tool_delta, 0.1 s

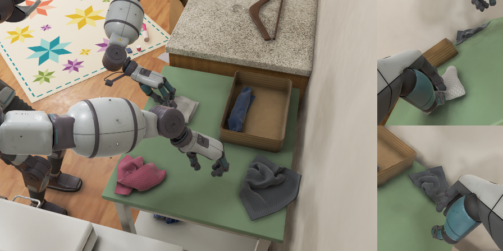R 49 959 651, 0 100 0, 99 0 -15, 34, tips 21 31 153, 30 85 154, 6 85 154. L -103 1040 1016, 38 92 -11, -88 40 26, 2, tips 19 -48 152, 31 -69 154, 6 -73 154. Camera 1079, 0 76 65, 100 1 0

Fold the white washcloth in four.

R500500500500500500501t500500500i500500500m500500500 L501510488496500500498t505479492i499513495m500507497
